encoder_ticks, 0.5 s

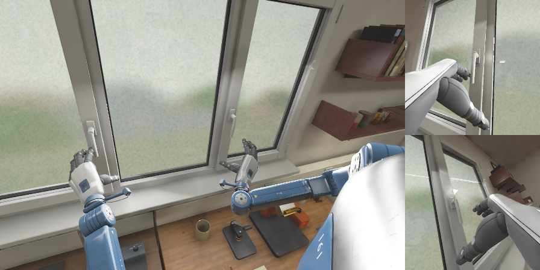R joints -12 53 -29 120 -67 -112 145, 517 -584 1402, 75 -65 -15, -40 -62 67, 136, tips 21 -16 175, 30 149 177, 5 149 178, -18 150 173, -40 147 146. L joints 29 -2 -26 74 -145 4 -166, 937 -130 1401, 58 -72 -38, -69 -18 -70, 136, tips 21 16 175, 29 -148 177, 5 -149 178, -17 -150 172, -40 -147 146. Torso joints 850. Camera 274 216 1984, 41 -75 -52, -84 -53 9
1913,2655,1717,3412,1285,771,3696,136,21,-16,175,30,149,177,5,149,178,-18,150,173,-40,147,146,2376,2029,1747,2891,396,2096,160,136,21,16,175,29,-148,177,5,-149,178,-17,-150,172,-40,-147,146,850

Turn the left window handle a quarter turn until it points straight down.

1914,2653,1715,3414,1281,770,3693,136,21,-15,175,30,149,177,5,149,178,-18,149,173,-40,147,146,2339,2135,1713,2989,439,2092,193,136,21,15,175,32,-143,179,6,-148,178,-18,-150,173,-40,-147,146,850
